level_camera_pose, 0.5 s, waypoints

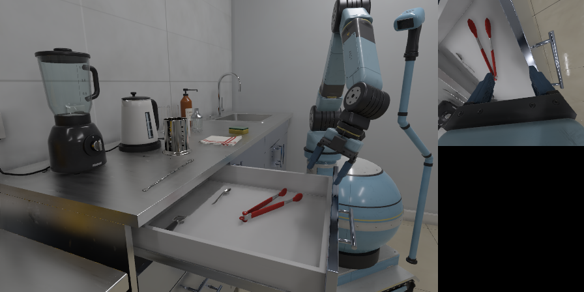R 302 255 720, -38 92 11, 69 36 -63, 75. Camera 407, 0 23 97, 100 2 0
R575564430462592511569536437075

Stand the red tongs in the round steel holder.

R557564462486598488565500424075
